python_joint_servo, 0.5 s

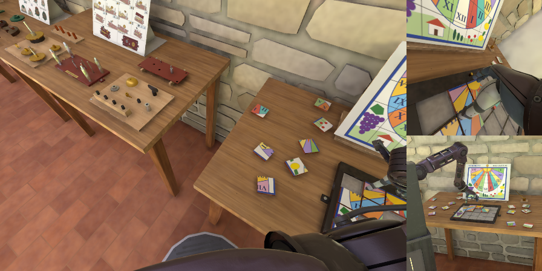R joints -6 113 -59 114 45 -50 152, 189 -566 908, -1 0 -100, -21 -98 0, 75, tips 13 -5 105, 20 83 105, 6 83 105, -9 34 55, -18 33 50. Torso joints 722. Base. Camera 120 -17 1432, 55 -10 -83, -19 -98 0
arm.servo_j([-0.106, 1.970, -1.031, 1.986, 0.789, -0.865, 2.654])
arm.gripper.move(0.075)
arm.move_thumb(0.013, -0.005, 0.105)
arm.move_index(0.020, 0.083, 0.105)
arm.move_middle(0.006, 0.083, 0.105)
arm.move_ring(-0.009, 0.034, 0.055)
arm.move_little(-0.018, 0.033, 0.050)
torso.move(0.722)
base.move(0.000, 0.000, 0.000)

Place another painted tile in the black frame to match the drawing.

arm.servo_j([-0.155, 1.902, -0.834, 1.989, 0.632, -0.883, 2.427])
torso.move(0.724)
